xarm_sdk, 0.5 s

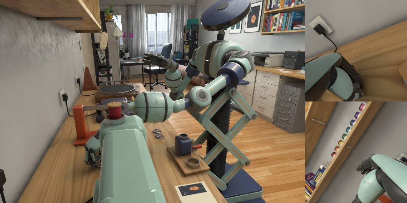R 443 3 353, 32 94 12, 91 -34 25, 96, tips 15 -12 123, 21 106 124, 4 106 125, -13 107 122. L 761 443 20, 1 0 -100, -87 -48 -1, 9, tips 15 -32 125, 24 -55 126, 6 -58 125, -10 -41 59. Camera 677 1074 445, -19 -93 -30, -98 20 -2
right.set_servo_cartesian([442.7, 2.6, 352.6, 64.2, -74.1, -173.7])
right.set_gripper_position(850)
right.move_thumb(14.9, -12.0, 123.1)
right.move_index(21.1, 105.6, 124.2)
right.move_middle(3.9, 106.3, 125.3)
right.move_ring(-12.6, 106.7, 121.6)
left.set_servo_cartesian([760.8, 443.2, 19.8, -179.6, 0.0, -61.0])
left.set_gripper_position(82)
left.move_thumb(15.3, -32.2, 124.8)
left.move_index(24.0, -54.9, 126.0)
left.move_middle(5.9, -58.1, 125.3)
left.move_ring(-9.8, -41.3, 59.0)

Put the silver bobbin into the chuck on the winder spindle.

right.set_servo_cartesian([442.4, 2.7, 352.8, 64.4, -74.1, -173.9])
left.set_servo_cartesian([703.0, 447.4, 69.9, -179.4, 0.3, -60.2])
left.set_gripper_position(0)
left.move_thumb(14.3, -38.3, 122.8)
left.move_index(22.9, -51.9, 125.0)
left.move_middle(6.6, -55.1, 124.6)
left.move_ring(-9.8, -41.3, 60.0)
